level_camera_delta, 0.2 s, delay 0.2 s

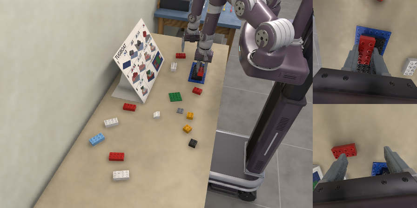R 233 894 1386, 1 100 -1, 100 -1 -1, 86. L 276 888 1167, 1 100 -1, -97 1 26, 30. Base. Camera 954, 1 71 71, 100 -2 0

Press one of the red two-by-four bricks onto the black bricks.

R500500500500500500500 L502507507501499500489 B500500500
